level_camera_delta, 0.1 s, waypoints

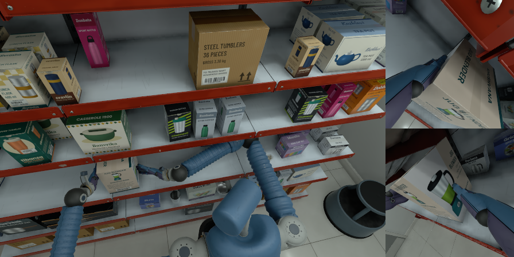R -260 1071 497, -80 29 -53, -44 32 84, 33, tips 62 120 83, 27 162 109, 4 173 117, -18 159 117. L -381 997 541, 77 28 57, 62 -50 -60, 32, tips 62 -120 84, 28 -162 108, 4 -174 116, -18 -164 111. Camera 1182, 2 77 64, 100 -3 0

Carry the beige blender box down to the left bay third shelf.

R453502485498488499484t501500500i505492508m507492508r499503495 L461500492500504499497t500500500i500501501m500505506r500503504
